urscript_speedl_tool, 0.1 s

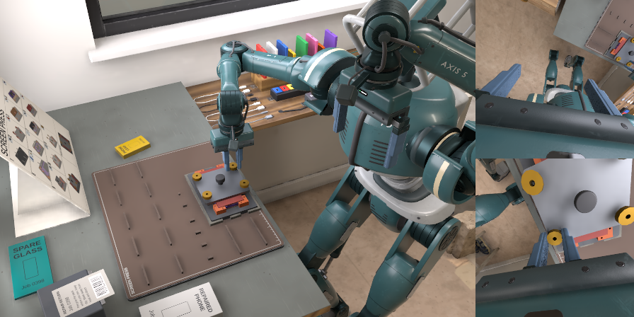R -28 874 1033, 0 100 0, -96 0 -29, 24. L 207 500 648, 0 100 0, -56 0 83, 110. Base. Camera 936, -1 64 77, 100 2 0

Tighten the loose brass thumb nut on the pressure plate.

speedl(in_tool([0.000, 0.000, 0.000, 0.00, -0.01, -2.18]), a=5) # right
rq_move(165) # right
speedl(in_tool([0.000, 0.000, 0.000, 0.00, 0.00, 0.00]), a=5) # left
rq_move(0) # left
set_base([0.000, 0.000, 0.00])
